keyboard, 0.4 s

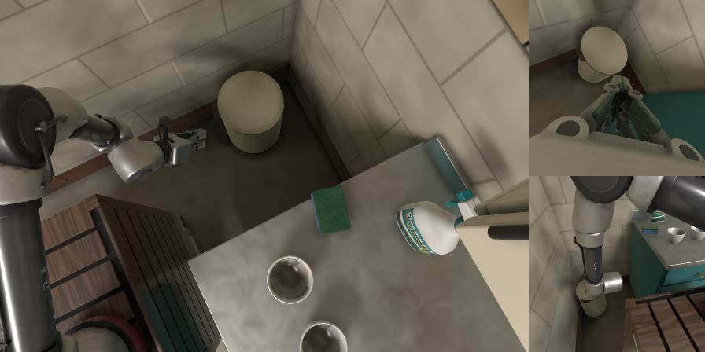R -193 1016 270, 47 77 43, 86 -30 -40, 0. Camera 1664, -1 99 16, 100 1 0

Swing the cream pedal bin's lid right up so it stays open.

> a17 f85 w37 i3 e4 j3
